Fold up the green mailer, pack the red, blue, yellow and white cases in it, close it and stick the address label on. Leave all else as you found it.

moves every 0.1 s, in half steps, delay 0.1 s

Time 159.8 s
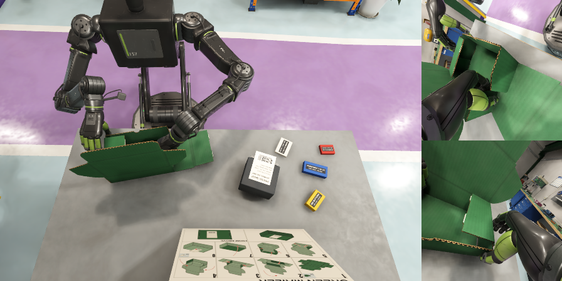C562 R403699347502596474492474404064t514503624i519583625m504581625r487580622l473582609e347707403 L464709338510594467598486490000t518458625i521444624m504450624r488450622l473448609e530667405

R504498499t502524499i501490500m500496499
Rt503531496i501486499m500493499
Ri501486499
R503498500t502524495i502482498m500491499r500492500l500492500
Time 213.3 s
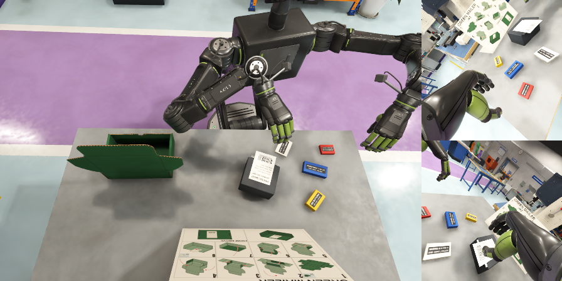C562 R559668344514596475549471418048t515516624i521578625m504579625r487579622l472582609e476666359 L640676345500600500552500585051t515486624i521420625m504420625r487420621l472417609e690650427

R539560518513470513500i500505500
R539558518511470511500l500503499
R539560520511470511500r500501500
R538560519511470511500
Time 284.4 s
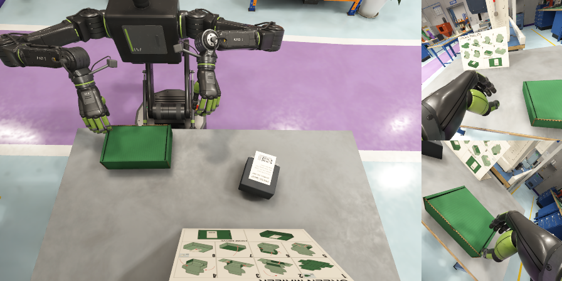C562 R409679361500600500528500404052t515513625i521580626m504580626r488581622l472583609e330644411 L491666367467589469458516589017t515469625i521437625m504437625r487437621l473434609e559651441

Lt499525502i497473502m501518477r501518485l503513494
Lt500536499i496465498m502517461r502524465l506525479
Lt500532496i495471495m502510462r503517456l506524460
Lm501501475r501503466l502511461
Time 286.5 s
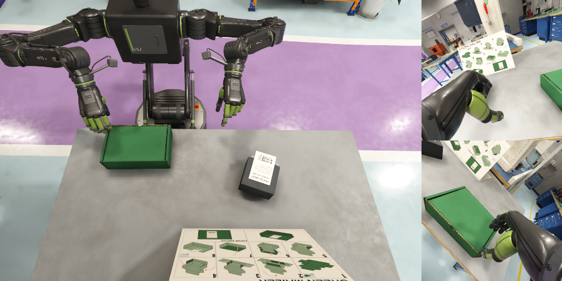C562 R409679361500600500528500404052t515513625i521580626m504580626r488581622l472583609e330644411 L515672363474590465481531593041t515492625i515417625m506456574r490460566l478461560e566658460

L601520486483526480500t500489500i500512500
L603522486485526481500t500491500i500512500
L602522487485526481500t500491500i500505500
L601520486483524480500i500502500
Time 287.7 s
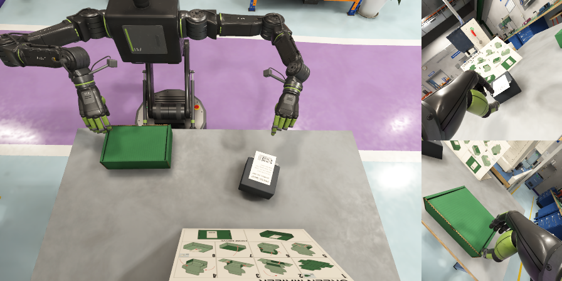C562 R409679361500600500528500404052t515513625i521580626m504580626r488581622l472583609e330644411 L561682356483586452528550582011t515472624i515435625m506456575r490460566l479461559e567661471

L499496501
hold
L499496499500498497500
L499496493500494497500
L500496489499492499500
L500496486499492499500
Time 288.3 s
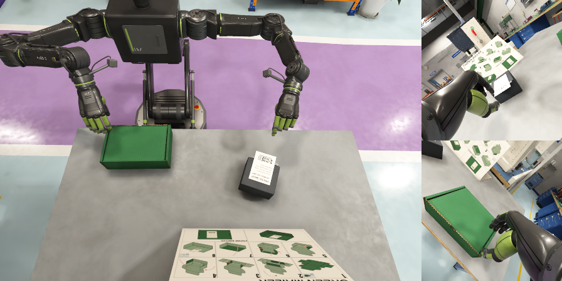C562 R409679361500600500528500404052t515513625i521580626m504580626r488581622l472583609e330644411 L561682355485587452527550582011t515471624i515435625m506456575r490460566l479461559e567661471

L500494483499492496500
L502492479496490496500
L499492476494488497500
L498490475493488498500
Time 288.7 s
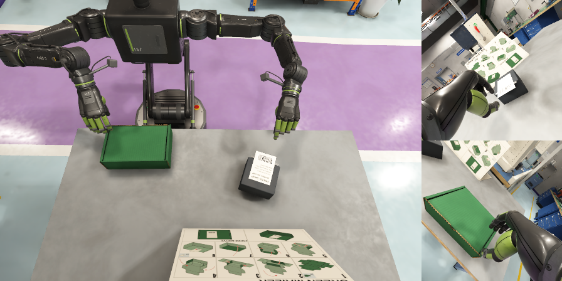C562 R409679361500600500528500404052t515513625i521580626m504580626r488581622l472583609e330644411 L562681350491586449522551583011t515471624i515435625m506456575r490460566l479461559e567661468

L498488472490488498500
L496486470487486498500e497506486
Re500502497 L493484470486488500500e499516484
Re503500497 L489480472483490503500e497520483
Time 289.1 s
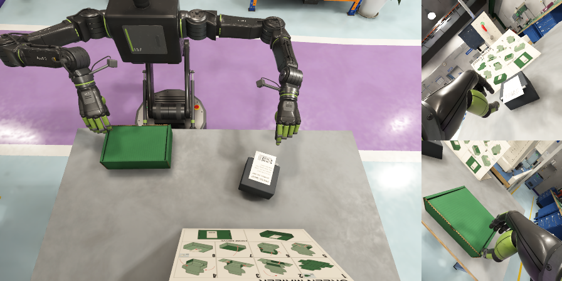C562 R409679361500600500528500404052t515513625i521580626m504580626r488581622l472583609e330645411 L562680344496583444515556581011t515471624i515435625m506456575r490460566l479461559e566662465

L488482470480490505500e496522484
Re499502499 L486480472477490505500e497524486
L486476477476494507500e496526490
L487480484476496510500e496528493
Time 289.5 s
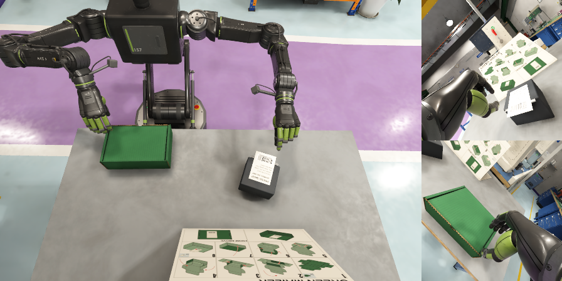C562 R409678361500600500528500404052t515513625i521580626m504580626r488581622l472583609e330645411 L560675337499573431507569572011t515471624i515435625m506456575r490460566l479461559e566668461

L492482489474496508500e497526497
L497486494474498508500e497526500
L499490499474502508500e496532501
L506498503476502507500e496532504
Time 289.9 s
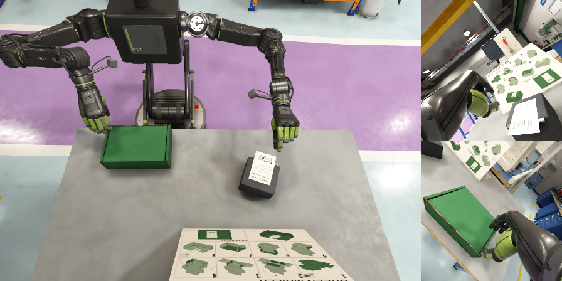C562 R409679361500600500528500404052t515513625i521580626m504580626r488581622l472583609e330645411 L559671334496560420501580560011t515471624i515435625m506456575r490460566l479461559e565672461

L508506511476504504500e496532510
L508514517479508501500e496532513
L504522521484510501500e496528515
L502530525489512500500e496526515
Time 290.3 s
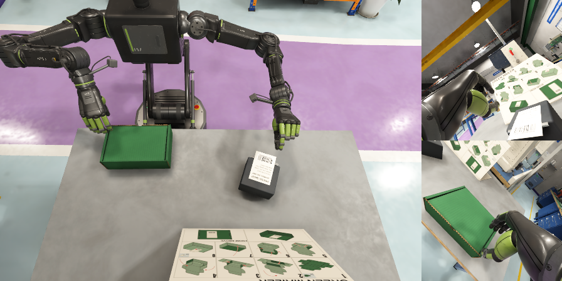C562 R409679361500600500528500404052t515513625i521580626m504580626r488581622l472583609e330645411 L560673335490544411501590544011t515471624i515435625m506456575r490460566l479461559e564680464

L501534530492514497500e496524518
L498538533496516496500e497518520
L497540534500516497500e497516520
L495540532501514499500e497514517
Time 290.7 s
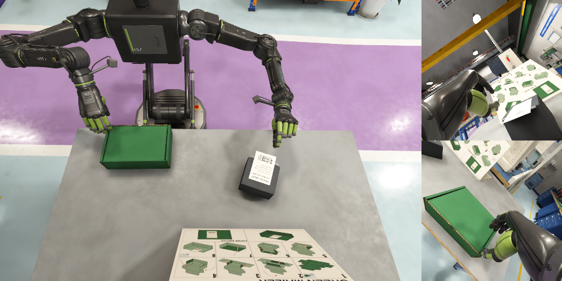C562 R409679361500600500528500404052t515513625i521580626m504580626r488581622l472583609e330645411 L561680341482539410506592539011t515471624i515435625m506456575r490460566l479461559e563684467

L495536530503514497500e497512514
L497532528506512497500e497510514
L497526523506510497500e498506513
L498520518504508499500e500502508
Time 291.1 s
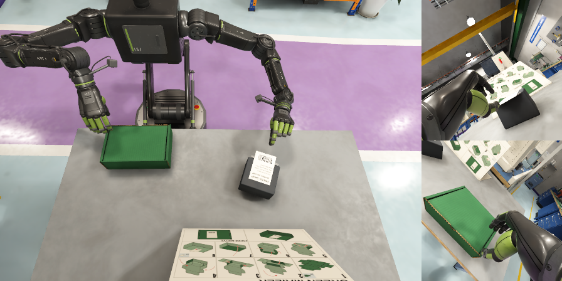C562 R409679361500600500528500404052t515513625i521580626m504580626r488581622l472583609e330645411 L560689347474542413512591540011t515471624i515435625m506456575r490460566l479461559e563687471

L498512513
hold
L497498503
hold
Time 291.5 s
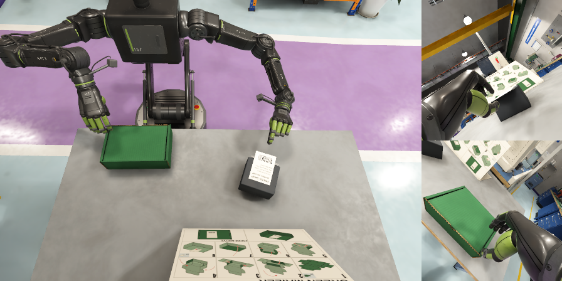C562 R409679361500600500528500404052t515513625i521580626m504580626r488581622l472583609e330645411 L559693350471544415514590541011t515471624i515435625m506456575r490460566l479461559e562688472

hold
L489506472497500500500
L477512442494502500500
L474508439
R497498500 L479502453
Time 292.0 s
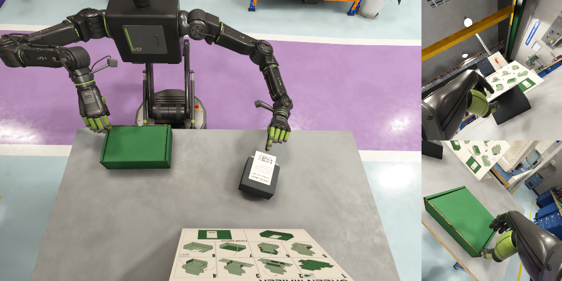C562 R409679361500600500528500404052t515513625i521580626m504580626r488581622l472583609e330645411 L556695341470541414514591539011t515471624i515435625m506456575r490460566l479461559e560693463

L488496473
hold
hold
Lt500498500i500501500
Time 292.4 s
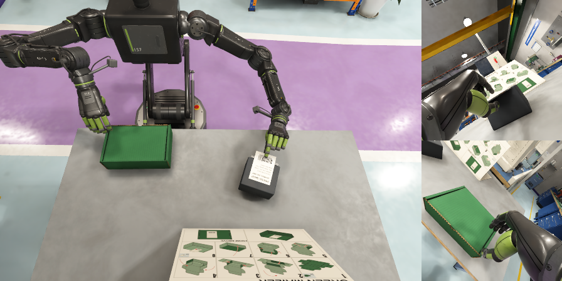C562 R409678361500600500528500404052t515513625i521580626m504580626r488581622l472583609e330645411 L555695337470542414514591539011t515471624i515435625m506456575r490460566l479461559e559693459

Lt500496500i500504500
Lt500496500
Lt500496500i501504500
Lt500496500i501504500
Li501504500
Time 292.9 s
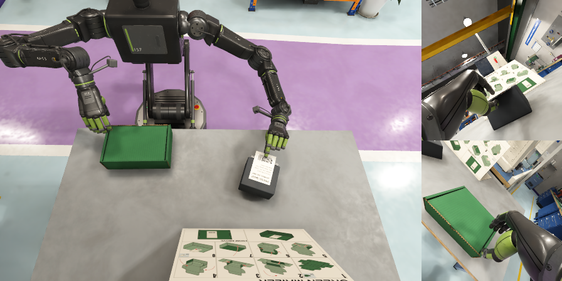C562 R409678361500600500528500404052t515513625i521580626m504580626r488581622l472583609e330645411 L555695337470542414514591539004t515467624i516439625m506456575r490460566l479461559e559693459

Lt500496500i500504500
Lt500496500i500504500
Lt500496500i500504500
Lt499496500i500504500
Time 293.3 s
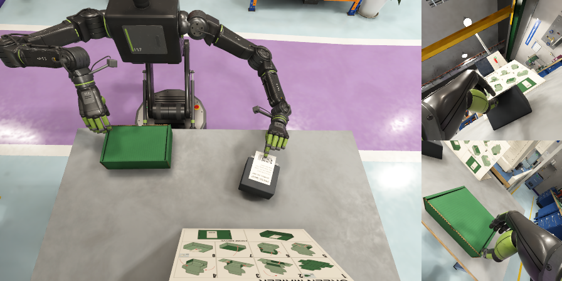C562 R409678361500600500528500404052t515513625i521580626m504580626r488581622l472583609e330645411 L555695337470542414514591539000t515462624i516445625m506456575r490460566l479461559e559693459

Lt500496500i500501500
Lt500497499i500504499m500500499r500500499
Lt501493497i501508497m500500497r500500497l500500498
Li502509496
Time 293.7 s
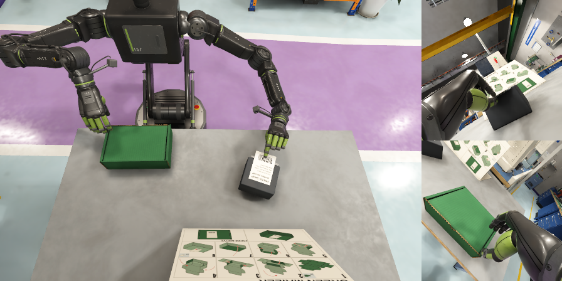C562 R409678361500600500528500404052t515513625i521580626m504580626r488581622l472583609e330645411 L555695337470541414514591539000t515460625i516445626m506456575r490460566l479461559e559693459

Lt501492497i502510496m500500497r500500497l501500497
Li502509497m500500497r500500497
Lm500500497r500500497l501500498
Li501509497m500500497r500500497l500500498
